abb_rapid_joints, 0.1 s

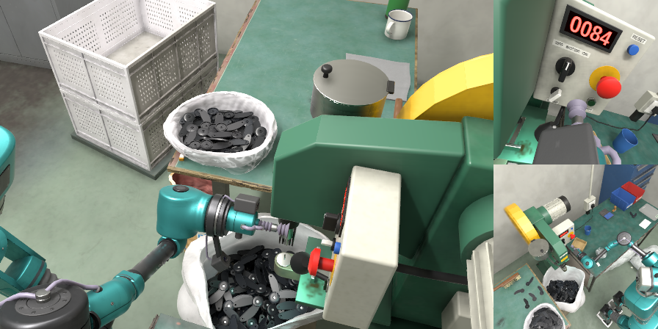R joints 124 1 -121 92 7 -86 86, 583 97 1057, 100 1 0, 1 -82 57, 40. Torso joints 409. Camera 623 -314 1644, -17 66 -73, 97 26 0
MoveAbsJ [123.8,1.2,-121.1,92.4,7.1,-86.2,85.9], vmax, fine, tool0;
g_MoveTo 40.0;
Set_torso [408.5];

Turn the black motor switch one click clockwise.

MoveAbsJ [124.6,1.8,-119.9,99.1,7.7,-92.5,85.6], vmax, fine, tool0;
